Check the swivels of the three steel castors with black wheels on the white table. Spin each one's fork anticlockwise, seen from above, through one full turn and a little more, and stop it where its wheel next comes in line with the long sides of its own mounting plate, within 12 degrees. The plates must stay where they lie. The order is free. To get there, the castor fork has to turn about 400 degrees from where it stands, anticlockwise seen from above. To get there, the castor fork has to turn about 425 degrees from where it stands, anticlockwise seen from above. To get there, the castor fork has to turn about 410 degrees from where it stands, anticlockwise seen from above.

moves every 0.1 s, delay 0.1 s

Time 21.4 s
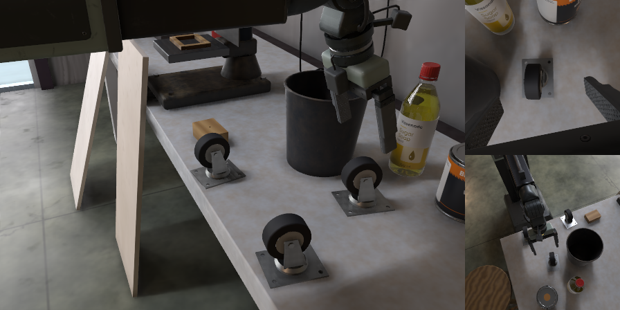C531 R558585408531594513537500407110e514522390

R499501499
R493500496
R485500493
R477500489
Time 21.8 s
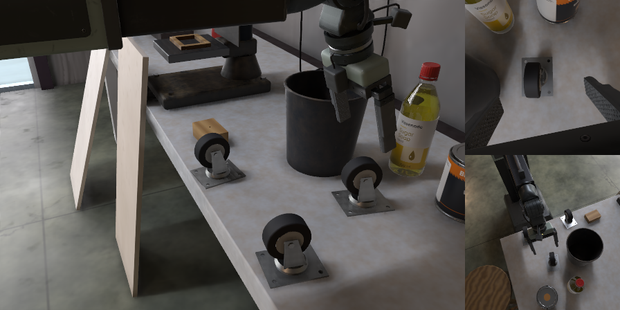C531 R556585407531594513537500407110e511522389

R473500487500500501500
R471501486
R472501486499501501500
R477500488
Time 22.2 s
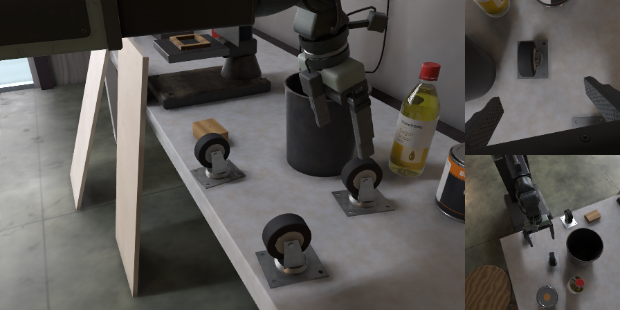C531 R544585401531594512537500407110e499522383

R483500492
R490500496500500501500
R497500499
hold
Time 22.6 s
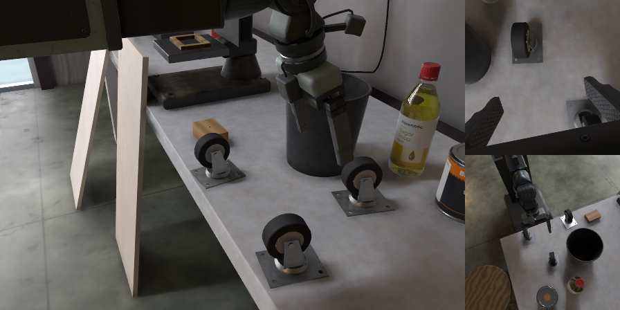C531 R538585398530595512536500407110e494522381

hold
hold
hold
hold
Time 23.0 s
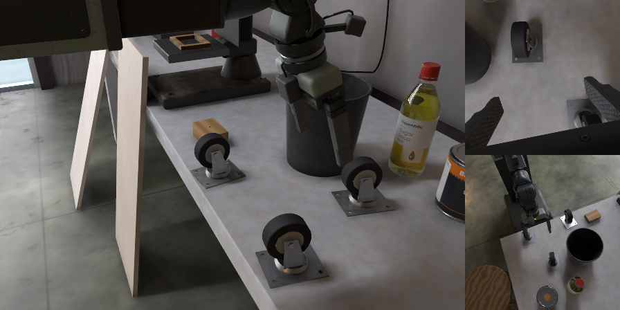C531 R538585398530595512536500407110e495522381

hold
hold
hold
hold
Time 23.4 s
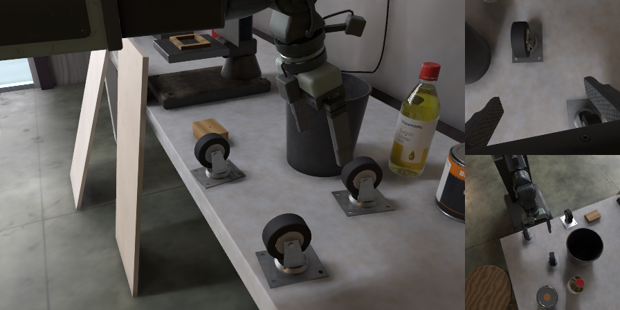C531 R538585398530595512536500407110e495522381

hold
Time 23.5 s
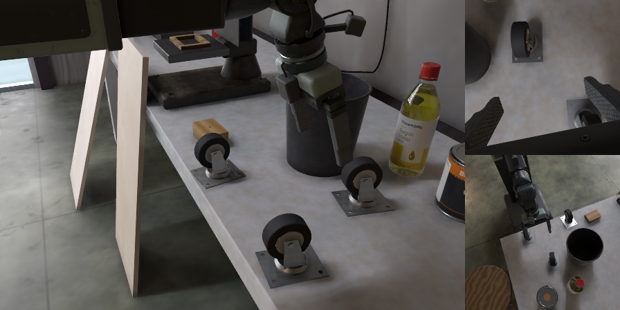C531 R538585398530595512536500407110e495522381

hold
hold
hold
hold
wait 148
done
